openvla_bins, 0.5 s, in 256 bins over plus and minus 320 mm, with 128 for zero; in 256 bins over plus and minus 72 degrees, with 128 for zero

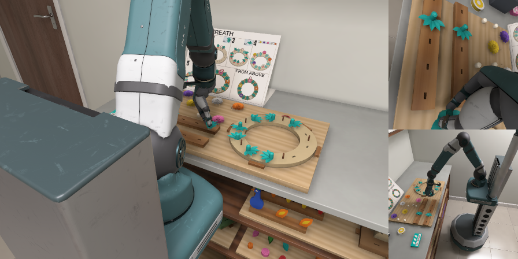R 45 -26 925, 30 94 18, -25 -11 96, 3, tips 15 34 125, 16 59 126, 7 45 65. Base. Camera 595, -3 -83 -56

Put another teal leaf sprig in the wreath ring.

181 139 109 109 104 110 1 128 128 128 128 128 128 128 128 128 128 128 128
